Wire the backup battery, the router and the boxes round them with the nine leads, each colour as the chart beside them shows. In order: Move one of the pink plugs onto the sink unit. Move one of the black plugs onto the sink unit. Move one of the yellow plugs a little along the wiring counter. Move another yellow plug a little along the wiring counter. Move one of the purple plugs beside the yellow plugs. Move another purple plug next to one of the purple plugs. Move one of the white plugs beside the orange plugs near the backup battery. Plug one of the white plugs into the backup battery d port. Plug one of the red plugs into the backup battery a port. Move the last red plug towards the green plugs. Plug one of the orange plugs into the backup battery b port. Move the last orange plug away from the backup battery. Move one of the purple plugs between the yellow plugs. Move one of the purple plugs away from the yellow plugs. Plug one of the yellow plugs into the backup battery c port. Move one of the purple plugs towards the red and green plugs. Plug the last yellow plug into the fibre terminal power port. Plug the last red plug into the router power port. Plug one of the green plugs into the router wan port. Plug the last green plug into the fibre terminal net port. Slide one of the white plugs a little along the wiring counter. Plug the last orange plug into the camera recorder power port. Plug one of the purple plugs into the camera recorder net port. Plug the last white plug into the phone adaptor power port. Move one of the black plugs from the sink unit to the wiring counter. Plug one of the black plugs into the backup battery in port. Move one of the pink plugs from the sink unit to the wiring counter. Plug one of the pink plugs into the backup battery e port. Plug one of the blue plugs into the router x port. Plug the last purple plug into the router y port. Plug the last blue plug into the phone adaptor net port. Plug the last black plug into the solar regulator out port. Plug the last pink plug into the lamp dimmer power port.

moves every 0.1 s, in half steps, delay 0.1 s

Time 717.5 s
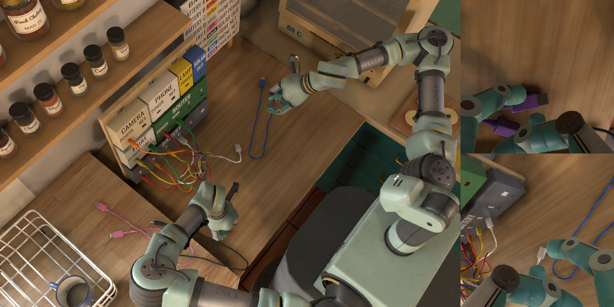C564 R534787437438577515574564481028t500529602i517509647m484509647e639735445 L504829351521598500598479501030t500472602i518490647m482490647e465742293

hold
hold
hold
hold
hold
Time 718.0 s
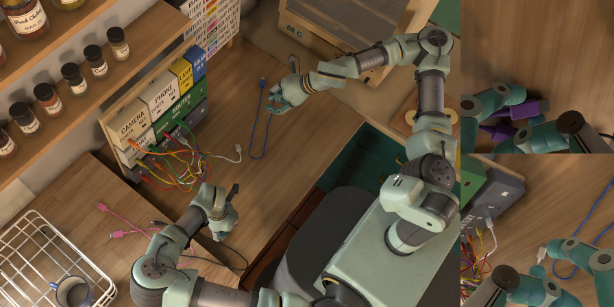C564 R534787437438577515574564481028t500529602i517509647m484509647e639735445 L505830351521598500598479501030t500472602i518490647m482490647e465743293

Li488507497m512507496
Li487507496m513508495
Li487507495m514508494
Li484507491m516507491
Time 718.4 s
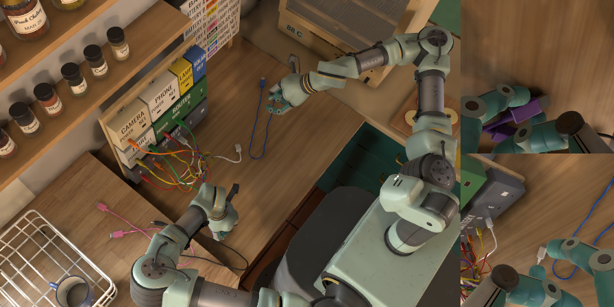C564 R534787437438577515574564481028t500529602i517509647m484509647e639735445 L505830351521598500598479501023t500472602i514494646m487495646e465743293

Li483505491m517505491
Lm516503491
Li484501493
Lt500500499
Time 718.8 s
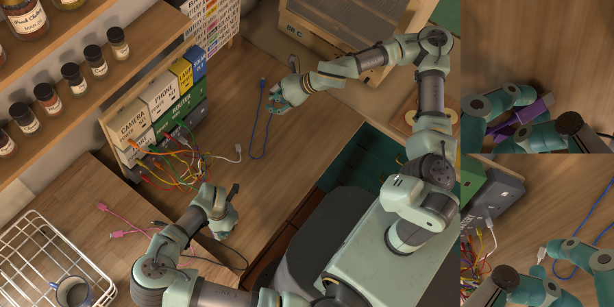C564 R534787437438577515574564481028t500529602i517509647m484509647e639735445 L505830351521598500598479501020t500472603i513498645m488498644e465743293

Lt500500498
hold
hold
hold
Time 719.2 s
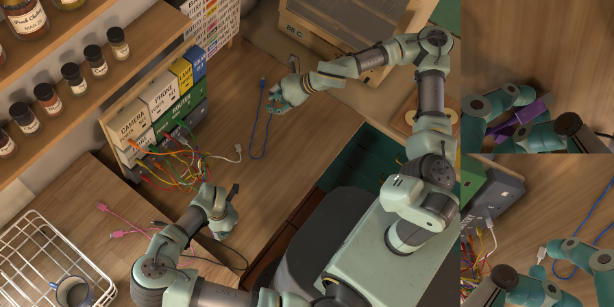C564 R534787437438577515574564481028t500529602i517509647m484509647e639735445 L505830351521598500598479501020t500472601i514497645m488498644e465743293

hold
hold
hold
hold
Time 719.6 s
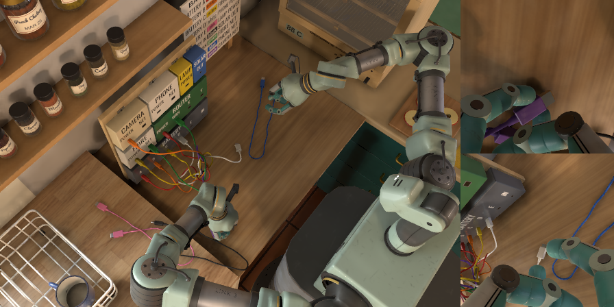C564 R534787437438577515574564481028t500529602i517509647m484509647e639735445 L505830351521598500598479501020t500472601i514497645m488498644e465743293

hold
hold
hold
hold
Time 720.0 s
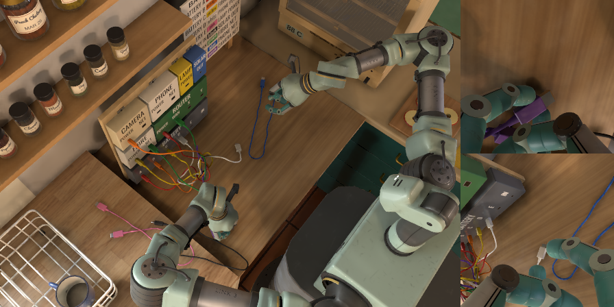C564 R534787437438577515574564481028t500529602i517509647m484509647e639735445 L505830351521598500598479501020t500472600i514497645m488498644e465743293

hold
hold
hold
hold
